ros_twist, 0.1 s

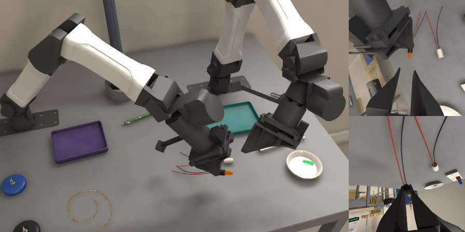R 398 160 54, 33 60 -73, -86 51 2, 13. L 399 231 120, 31 -52 -80, -58 56 -59, 28. Camera 873 -77 776, -67 19 -72, 27 96 0

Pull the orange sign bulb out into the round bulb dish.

right_twist: {linear: {x: -0.007, y: 0.001, z: 0.015}, angular: {x: 0.12, y: 0.02, z: 0.06}}
right_gripper: {position: 0.010}
left_twist: {linear: {x: 0.017, y: -0.055, z: -0.035}, angular: {x: -0.05, y: -0.03, z: 0.05}}
left_gripper: {position: 0.028}
